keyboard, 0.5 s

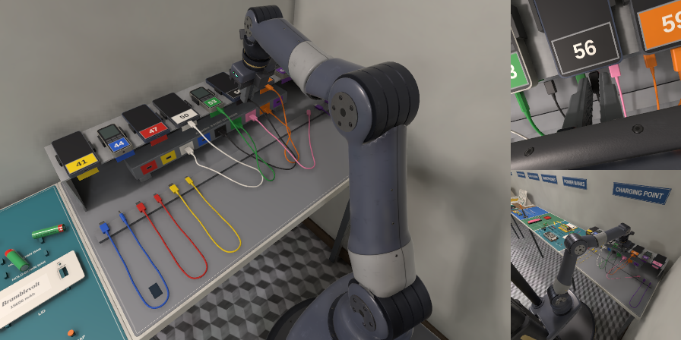R -33 464 718, -21 95 25, 77 0 63, 11. Base. Camera 597, -2 73 68, 100 2 0

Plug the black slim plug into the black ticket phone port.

> d2 r1 s2 x11
